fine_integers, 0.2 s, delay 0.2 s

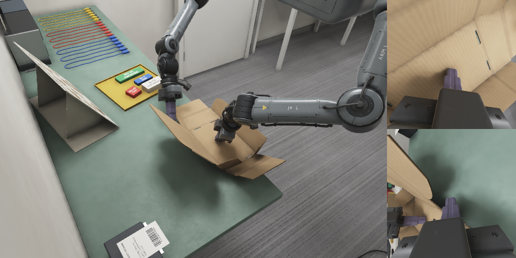R 495 -146 869, 32 67 -67, 33 -74 -59, 0. L 380 20 838, -1 -38 -92, -64 -71 30, 0. Base. Camera 891 580 1622, -41 -59 -70, -84 54 3
49549,-14588,86942,-23528,-2526,-5572,0,37990,1958,83775,25978,-9456,1751,0,0,0,0

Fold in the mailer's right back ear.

44928,-11407,88466,-23530,-2561,-5441,0,37990,2133,82984,26060,-9432,1867,28,14,7,-1
